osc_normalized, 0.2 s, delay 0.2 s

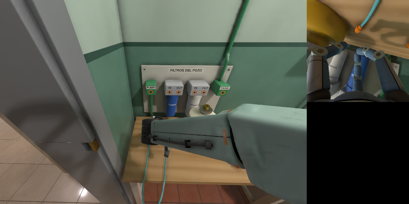R 477 128 83, 60 -38 -71, 56 83 3, 18, tips 0 -35 147, 5 2 144, -9 5 147. Base. Camera 111 213 523, 82 3 -57, 4 -100 0

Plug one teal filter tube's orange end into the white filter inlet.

[0.000, 0.000, 0.000, 0.000, 0.000, 0.000, 0.76, 0.000, 0.000, 0.000, 0.000, 0.000, 0.000, 0.000, 0.000, 0.000, 0.000, 0.000, 0.000]
